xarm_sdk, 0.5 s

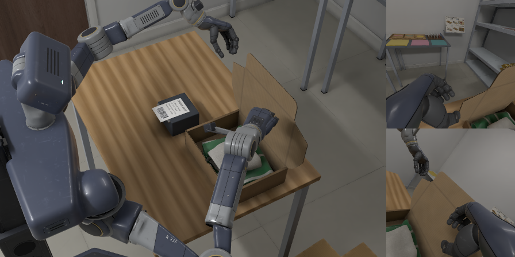R 592 -117 282, 34 26 -90, 74 52 43, 34, tips 15 22 124, 21 71 125, 4 72 125, -12 72 122, -28 74 109. L 701 225 276, -3 -68 -74, -100 4 0, 31, tips 15 -24 125, 21 -70 125, 4 -70 125, -12 -70 121, -27 -72 109. Base. Camera -40 -885 1380, 32 58 -75, 88 -48 0
right.set_servo_cartesian([591.7, -117.1, 281.6, 154.4, -0.7, 125.6])
right.set_gripper_position(302)
right.move_thumb(14.7, 22.5, 124.1)
right.move_index(20.8, 71.4, 124.9)
right.move_middle(4.0, 71.8, 125.5)
right.move_ring(-12.4, 71.8, 121.5)
right.move_little(-27.9, 74.0, 109.0)
left.set_servo_cartesian([700.8, 225.1, 276.0, -179.8, -42.5, -92.6])
left.set_gripper_position(270)
left.move_thumb(15.2, -24.2, 124.5)
left.move_index(21.1, -69.7, 125.4)
left.move_middle(4.0, -69.7, 125.3)
left.move_ring(-12.3, -69.9, 121.2)
left.move_little(-27.4, -72.0, 109.5)
base.move(0.0, 0.0, 0.0)

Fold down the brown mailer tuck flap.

right.set_servo_cartesian([624.3, -116.6, 355.4, 155.6, -0.8, 104.7])
right.set_gripper_position(304)
right.move_thumb(14.8, 22.2, 124.1)
right.move_index(20.8, 70.6, 124.9)
right.move_middle(4.1, 71.1, 125.4)
right.move_ring(-12.4, 71.9, 121.5)
right.move_little(-27.9, 73.5, 109.0)
left.set_servo_cartesian([713.5, 219.6, 279.3, -179.9, -44.8, -91.6])
left.move_thumb(15.2, -23.8, 124.3)
left.move_index(21.2, -69.8, 125.1)
left.move_middle(4.1, -70.3, 125.3)
left.move_little(-27.4, -72.1, 109.1)
base.move(0.0, 0.2, 0.0)
